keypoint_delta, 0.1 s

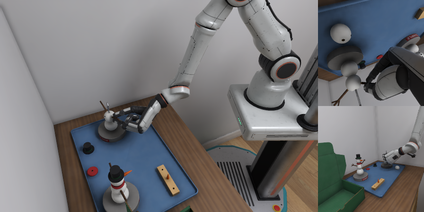R -169 681 671, -99 5 10, -4 69 -72, 0, tips 21 54 176, 23 76 179, 9 64 89, -14 61 80, -31 59 72. Base. Camera 814, 1 67 74, 100 -1 0

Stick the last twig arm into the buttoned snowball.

R501500506499497494500503488t502510497i502490497m500499500r500500500l501500501 B500500500
